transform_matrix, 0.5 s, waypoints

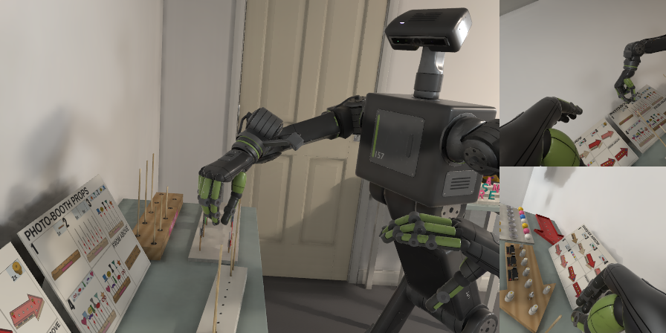R 599 89 1067, 18 18 -97, 91 35 23, 5, tips 15 33 124, 16 57 126, 4 50 122, -10 40 66, -22 38 59. L 446 423 1107, 55 -56 -62, -43 44 -79, 96, tips 15 12 123, 21 -106 124, 4 -106 125, -13 -107 122, -28 -104 102. Base. Camera 902 817 1371, -43 -87 -24, -90 42 8
right matrix: -0.382 0.907 0.177 0.599 0.919 0.352 0.177 0.089 0.098 0.230 -0.968 1.067; gripper: 0.005; thumb: 0.015 0.033 0.124; index: 0.016 0.057 0.126; middle: 0.004 0.050 0.122; ring: -0.010 0.040 0.066; little: -0.022 0.038 0.059
left matrix: -0.714 -0.435 0.549 0.446 -0.700 0.439 -0.563 0.423 0.004 -0.787 -0.617 1.107; gripper: 0.096; thumb: 0.015 0.012 0.123; index: 0.021 -0.106 0.124; middle: 0.004 -0.106 0.125; ring: -0.013 -0.107 0.122; little: -0.028 -0.104 0.102
base: 0.000 0.000 0.000

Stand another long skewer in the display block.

right matrix: -0.388 0.905 0.173 0.592 0.917 0.359 0.176 0.100 0.097 0.227 -0.969 1.010; index: 0.016 0.058 0.126; middle: 0.004 0.050 0.121; ring: -0.010 0.040 0.067; little: -0.021 0.038 0.059
left matrix: -0.714 -0.435 0.549 0.446 -0.700 0.438 -0.564 0.423 0.005 -0.787 -0.617 1.107
